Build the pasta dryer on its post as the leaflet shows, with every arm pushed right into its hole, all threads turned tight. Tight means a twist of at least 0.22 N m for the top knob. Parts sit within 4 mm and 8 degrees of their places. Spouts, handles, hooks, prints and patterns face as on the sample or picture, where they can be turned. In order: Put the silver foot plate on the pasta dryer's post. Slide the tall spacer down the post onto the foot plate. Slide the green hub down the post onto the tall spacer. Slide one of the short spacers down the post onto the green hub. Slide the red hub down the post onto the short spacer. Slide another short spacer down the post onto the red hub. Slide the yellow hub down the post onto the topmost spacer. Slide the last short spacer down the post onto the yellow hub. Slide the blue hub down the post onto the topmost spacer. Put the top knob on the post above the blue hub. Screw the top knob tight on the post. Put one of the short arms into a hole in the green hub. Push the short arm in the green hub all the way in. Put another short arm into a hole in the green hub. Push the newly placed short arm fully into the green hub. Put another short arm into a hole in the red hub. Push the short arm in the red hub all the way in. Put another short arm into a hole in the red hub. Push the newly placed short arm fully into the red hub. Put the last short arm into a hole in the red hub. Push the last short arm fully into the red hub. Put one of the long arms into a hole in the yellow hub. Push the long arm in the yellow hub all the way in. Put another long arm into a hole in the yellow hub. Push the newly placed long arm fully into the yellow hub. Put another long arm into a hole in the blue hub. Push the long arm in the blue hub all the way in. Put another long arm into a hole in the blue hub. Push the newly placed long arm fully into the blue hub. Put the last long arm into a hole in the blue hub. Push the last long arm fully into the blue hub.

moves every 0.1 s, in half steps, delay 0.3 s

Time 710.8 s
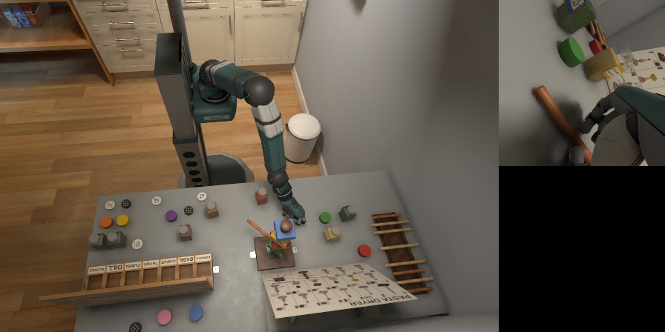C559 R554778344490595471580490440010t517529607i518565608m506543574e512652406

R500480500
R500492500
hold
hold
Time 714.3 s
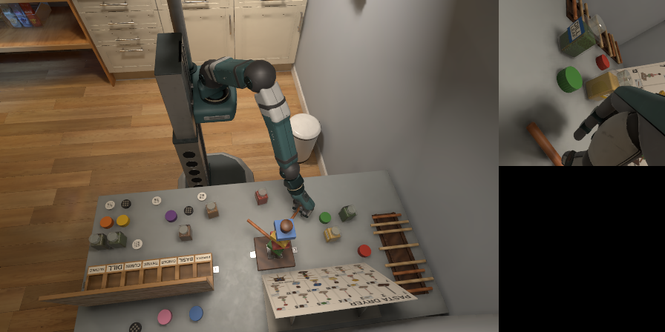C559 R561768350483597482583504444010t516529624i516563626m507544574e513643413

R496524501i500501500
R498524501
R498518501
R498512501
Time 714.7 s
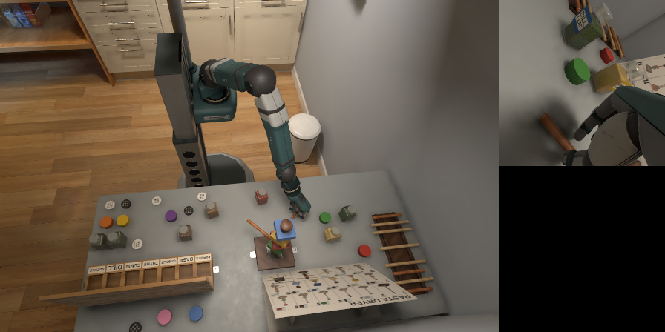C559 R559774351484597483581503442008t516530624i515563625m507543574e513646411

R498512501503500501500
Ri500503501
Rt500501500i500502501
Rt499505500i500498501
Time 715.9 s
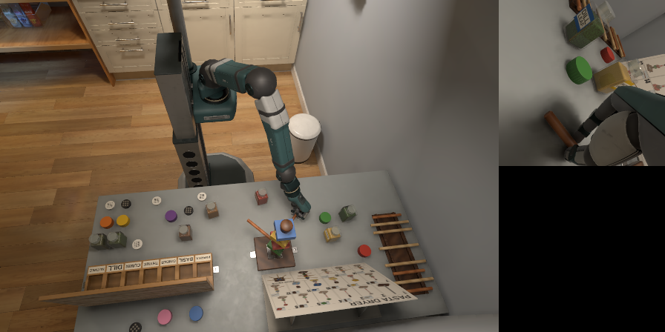C559 R559775351485597483581503442000t515536625i516558627m507544575e514647410

Rt502516494m500500497
Ri503482493m500500497
Rm500500497
Rm500500497
Rm500500497
hold
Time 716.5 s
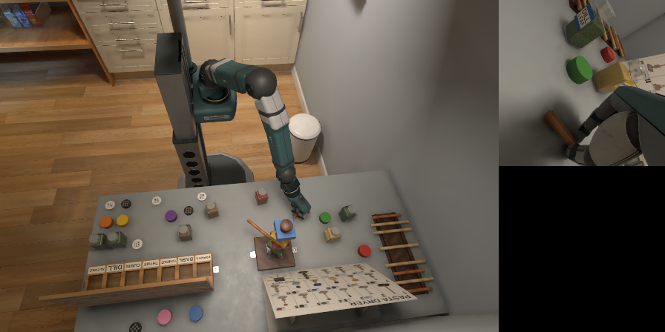C559 R559775351484597483581503442000t515538624i516558625m507544571e514647410

R494506502m500500497
R494496502
R496486501
R498476501m500501497
R499478503t502510496i502491496
R500476500
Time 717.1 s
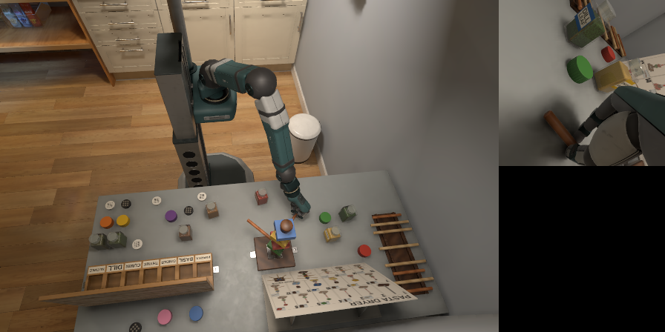C559 R559775351484597483581504442000t515538624i516557625m507544565e514647411

R500482500t500499502i499502502m499499511
R500492500i499502502
Rt500500502i499500502
Rt501501500i500497500m500500503
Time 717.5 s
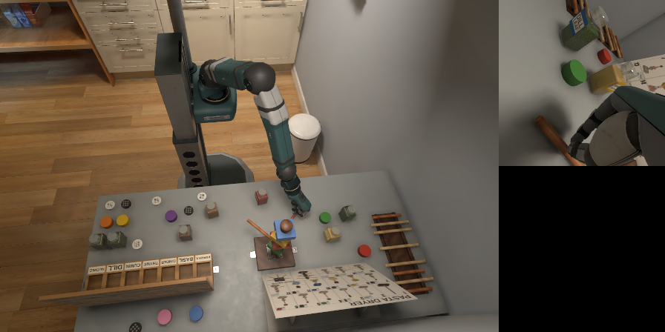C559 R558770351484597484581504442000t515542622i517551623m507545563e512643412

Ri500499499
Rt500492501i499509501
Rt500478503i498527503
Rt501463502i498541501
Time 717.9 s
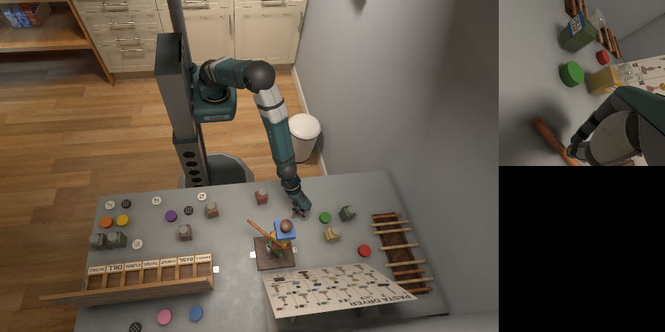C559 R559769351484597484581504442000t514540625i516553626m506544574e512643413

Rt501462499i498540497
Rt501467496i501527496
Rt500480496i501514496
hold
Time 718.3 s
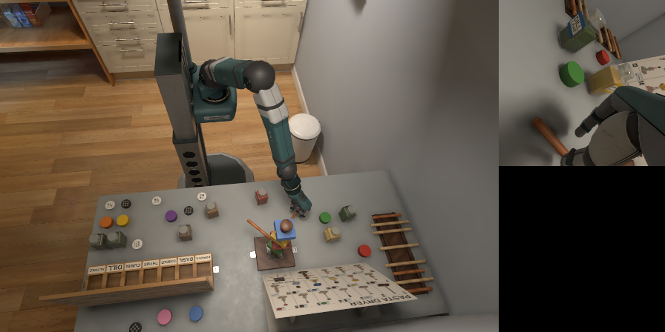C559 R559769351484597484581504442025t515521627i514577629m506544574e512643413

hold
hold
R493512492500502500500t500509501i500491500
R485524484500504500500t500511501i500489500
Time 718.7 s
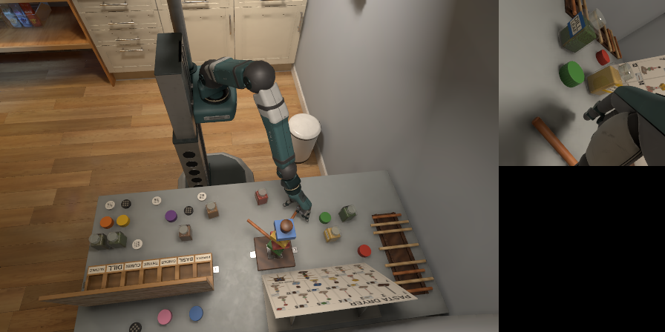C559 R559769351484597484581504442068t516490624i515602625m506544574e512643413

R484528480500504500500t500513500
R487524483500504500500t500511496i500490489
R492514490t500511490i501488482
Rt500513484i501489484
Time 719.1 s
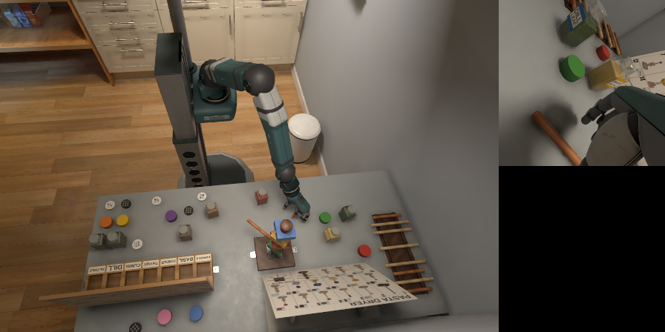C559 R557772349483597484580504441055t516497624i515592626m506544574e512645411

Rt500510486i501491491
Rt501511491i501490498
Rt501511497i501488500
Rt501511499i500495500
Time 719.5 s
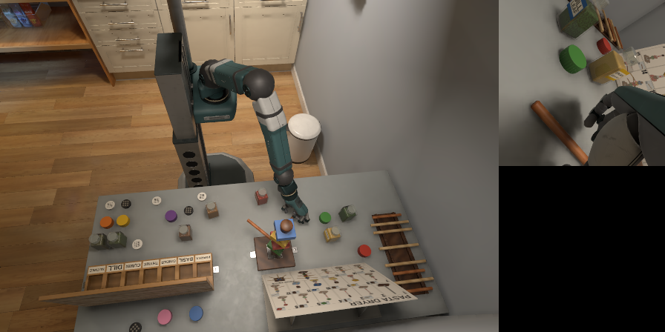C559 R555775347483597484580504439032t516513612i516577608m506544574e512647409

Rt501509499i501495500
hold
Rt500496500
hold
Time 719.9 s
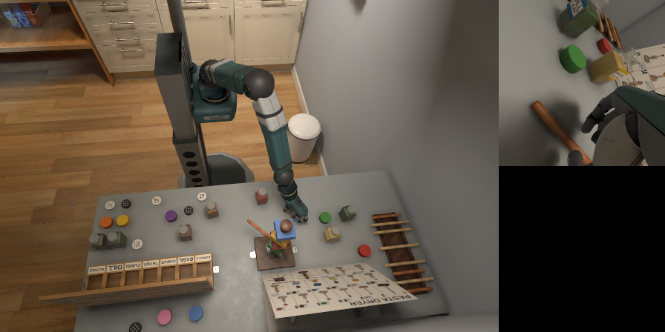C559 R555775347483597484580504439015t517526607i517567608m506544574e512647409

Rt500501500i500499500
Rt500504500
R499504498
R498510494t500501499i500497499
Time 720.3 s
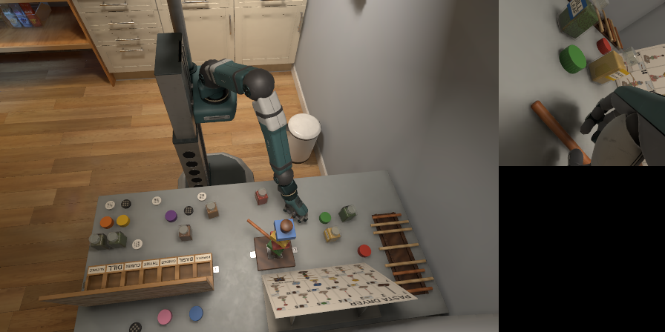C559 R555775347483597484580504440015t517524607i518564608m506544574e512647409

R499516496t500499500i500499500
R501520502t500501499i500498499
R502522506t500501500i500501500
R502520506497498499500
